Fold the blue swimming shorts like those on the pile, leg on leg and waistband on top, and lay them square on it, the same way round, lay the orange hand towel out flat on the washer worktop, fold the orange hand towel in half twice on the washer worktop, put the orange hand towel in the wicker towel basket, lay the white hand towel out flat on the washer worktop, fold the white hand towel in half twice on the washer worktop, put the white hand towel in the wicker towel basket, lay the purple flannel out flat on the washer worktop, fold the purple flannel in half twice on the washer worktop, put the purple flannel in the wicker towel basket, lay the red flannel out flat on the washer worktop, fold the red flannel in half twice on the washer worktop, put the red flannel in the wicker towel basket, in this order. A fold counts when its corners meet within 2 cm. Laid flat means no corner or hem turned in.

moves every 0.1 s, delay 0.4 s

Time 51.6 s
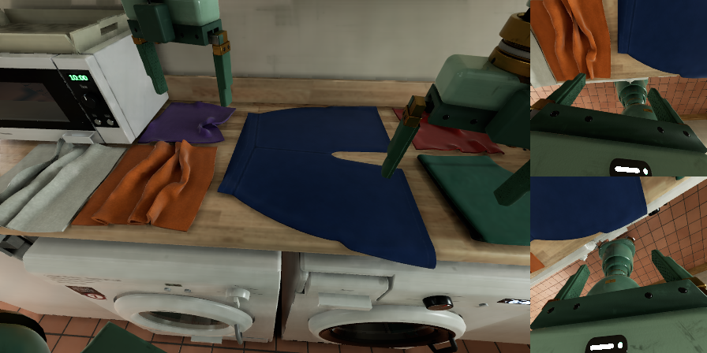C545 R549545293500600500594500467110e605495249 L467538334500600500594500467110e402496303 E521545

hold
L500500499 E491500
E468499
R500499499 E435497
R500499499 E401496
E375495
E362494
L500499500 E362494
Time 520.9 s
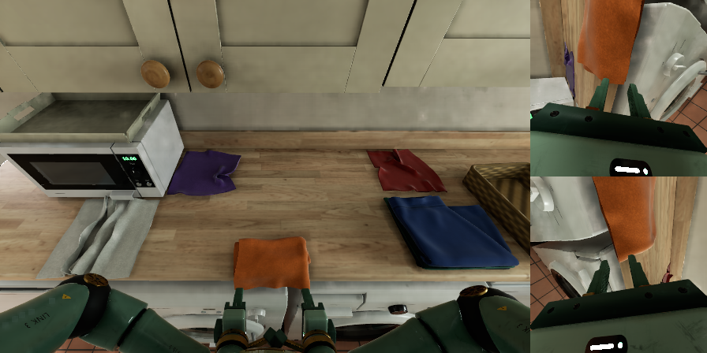C546 R524661295498558581499419558034e587598270 L479662294498558581501581442034e420599273 E500546

hold
L499501500
L499501501
hold
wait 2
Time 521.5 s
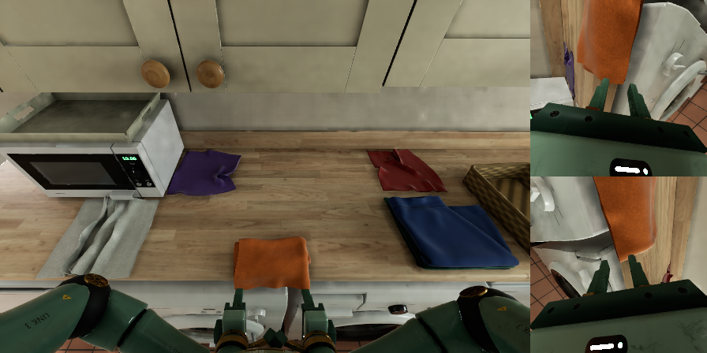C546 R524660295498558581499419558034e587598270 L479662294498558581501581442034e420599273 E500546

R500502502500500500505 L500502502500500500505
R500506505500500500514 L500506504500500500514
R500508508 L500508507
R500508509500500500508 L500509509500500500508
R501507509 L500508510
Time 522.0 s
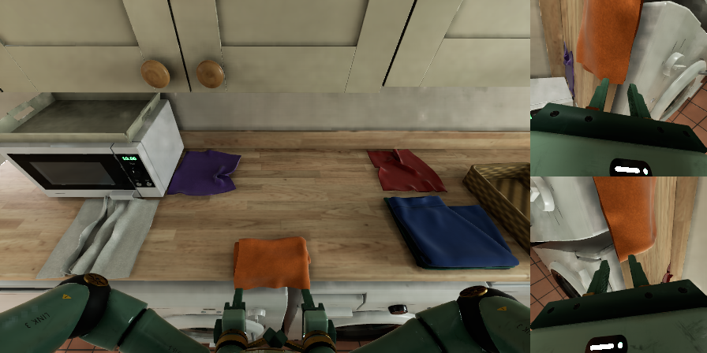C546 R524661296498558581499419558036e587598270 L479663295498558581501581442034e420599274 E500546

R501506510500500500503e495497508 L500507510500500500503
R500505511 L500505511
R499503512 L500504512
R500502512 L500502513
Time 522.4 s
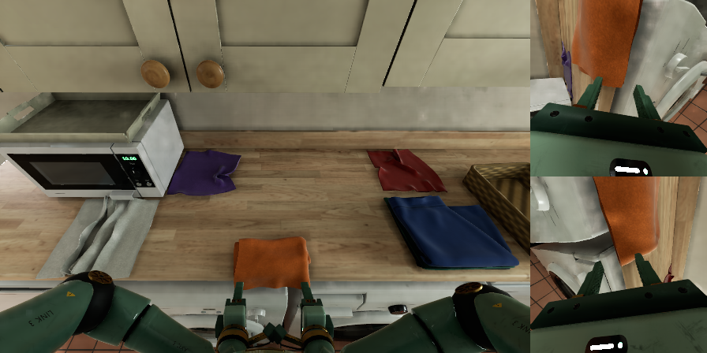C546 R525664299498558581499419558056e585597272 L479666298498558581501581442056e421598275 E500546

R500501513 L500501512
R500499512 L500500511
R500498509 L500498509e502494508
R500497507 L500497507
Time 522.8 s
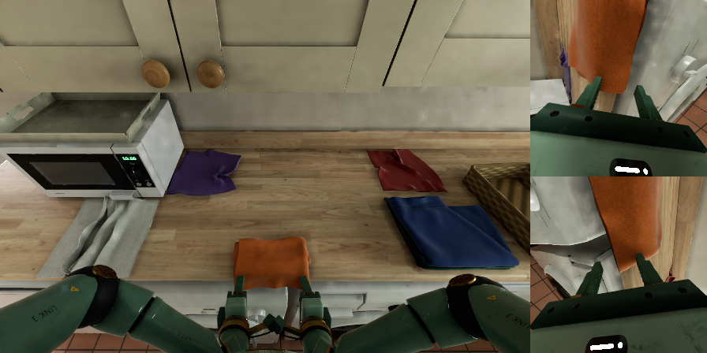C546 R524666304498558581499419558059e584596275 L479668304498558581501581442059e423597277 E500546

R500497505 L500498505
hold
hold
L500499500
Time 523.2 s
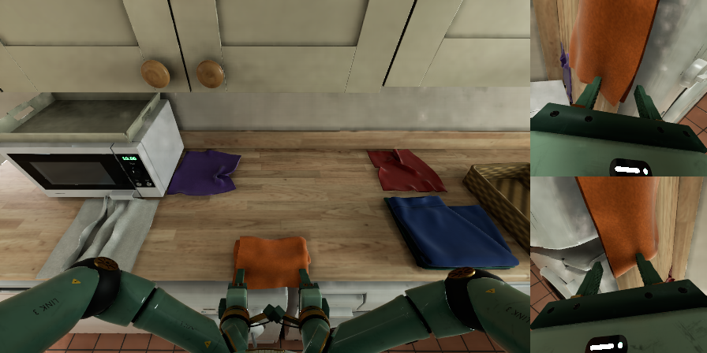C546 R524666309498558581499419558059e583594277 L479668308498558581501581442059e423595280 E500546

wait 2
R500500500
R500500500500500500494 L500499499500500500494
R500499499 L500499498
R500498498500500500496 L500499498500500500495
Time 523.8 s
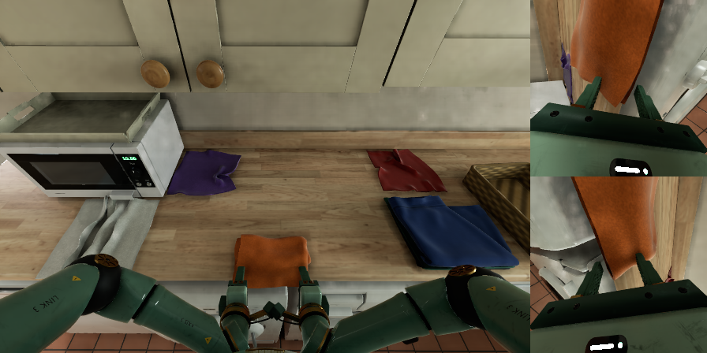C546 R524665309498558581499419558059e583594277 L479668309498558581501581442059e423594280 E500546

R500498498 L500498498
R500498498500500500494 L500498497500500500495
R500498498
L500499498
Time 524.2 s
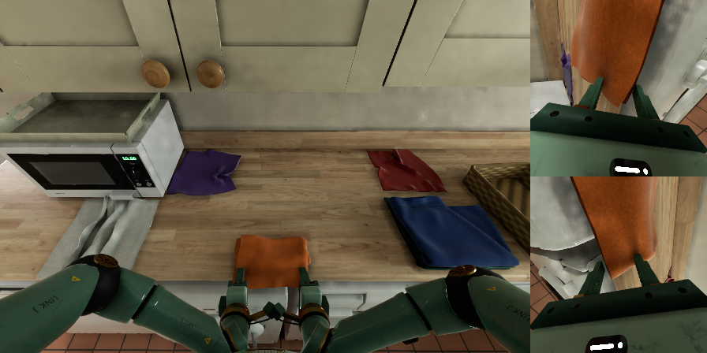C546 R524665309498558581499419558049e584594277 L479667308498558581501581442048e423594280 E500546

hold
hold
hold
R500497501 L500497501
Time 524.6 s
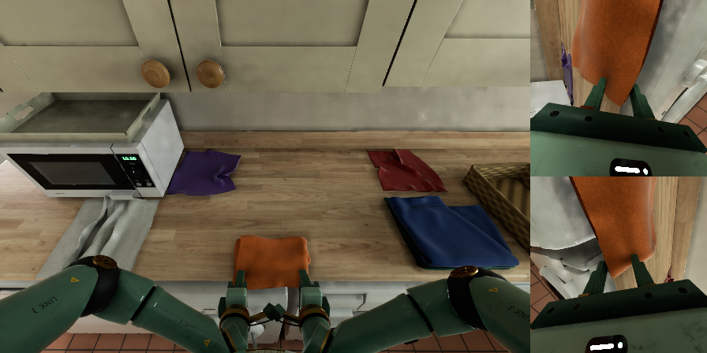C546 R524664308498558581499419558043e584594277 L479667307498558581501581442043e422595280 E500546

R500495503 L500495503
R500496505 L500495505
R500498506 L500497506
R500498504 L500499504
R500498502500500500490 L500499502500500500490
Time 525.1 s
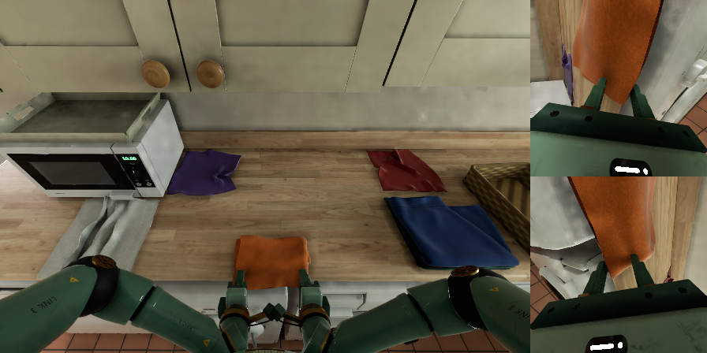C546 R524663309498558581499419558043e585594277 L479666308498558581501581442043e422594280 E500546

R500496501500500500490e499497504 L500496500500500500490
R500493501500500500490 L500493499500500500490
R500492500500500500490 L500492500500500500490
R500493500500500500472 L499492500500500500490
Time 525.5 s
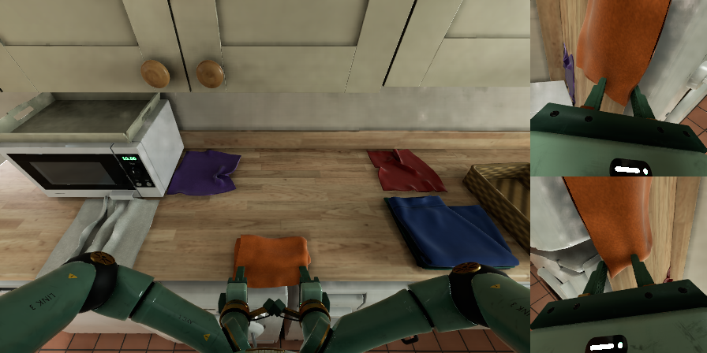C546 R524663310498558581499419558033e585593278 L479665309498558581501581442033e422593281 E500546

R500495500 L500494500500500500490
R500497500 L500497500500500500493
L500498500501500500493
hold
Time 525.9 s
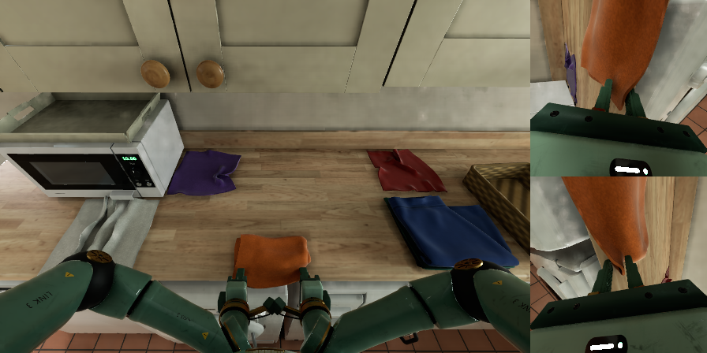C546 R524660311498559581499419559005e586592279 L478662309498558581501581442013e420593281 E500546

L500500500500500500500
hold
hold
hold
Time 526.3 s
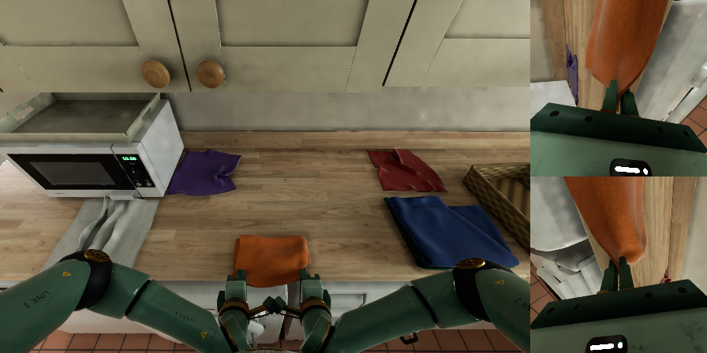C546 R524659311498558581499419558005e586591279 L478661309498558581501581442008e420593281 E500546

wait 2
L500501496
L500503492
L500504490
L500505491500500500534e503503498
L500504496
L500503501500500500540
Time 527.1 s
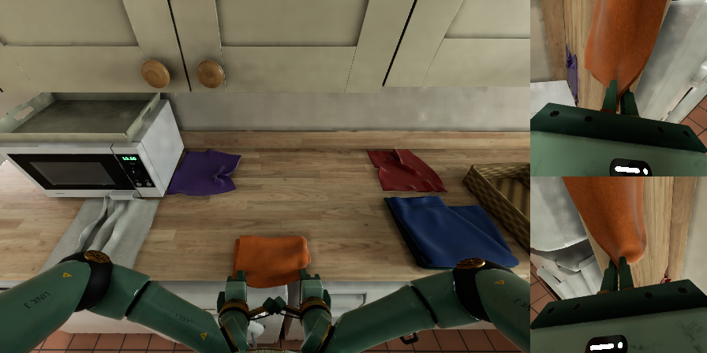C546 R524659311498559581499419559005e586591279 L479662308498558581501581442008e420593280 E500546

L500506504500500500529
L500509506500500500528
L500508510
L500504512
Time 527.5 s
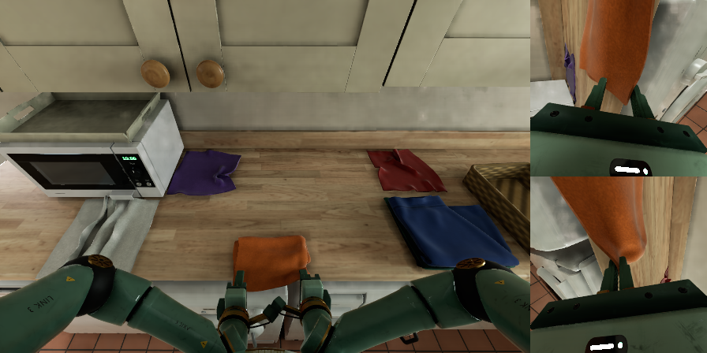C546 R524659311498559581499419558005e586591279 L479664306498558581501581442063e421594280 E500546

L500502511
L500501509499500500504
L500500507
L500499505
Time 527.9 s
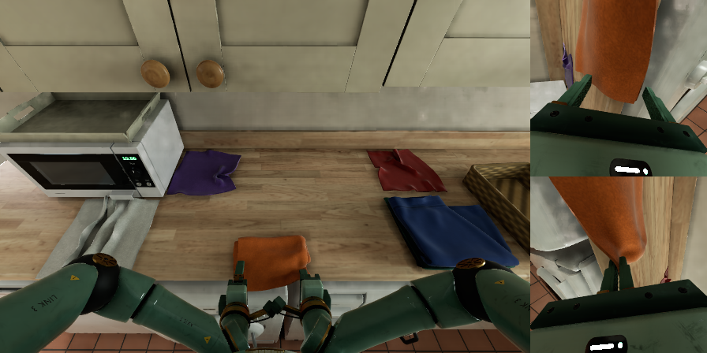C546 R524659311498558581499419558005e586591279 L478667310498558582501582442091e423594281 E500546

L500499503
hold
hold
hold
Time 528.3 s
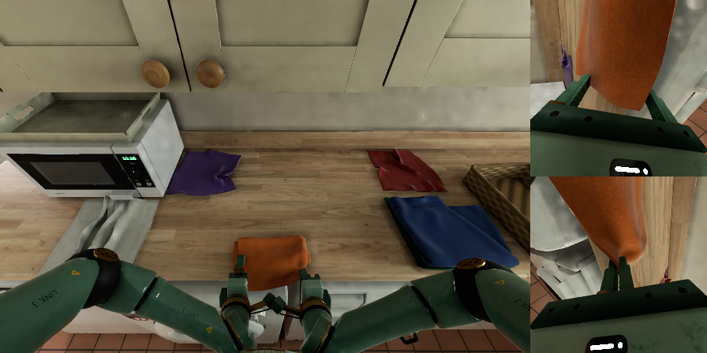C546 R524659311498558581499419558005e586591279 L478667313498559581501581441095e423592282 E500546

L500499498501500500494
L500497496500500500485
L500496494
L500496493500500500490
L500496492501500500490
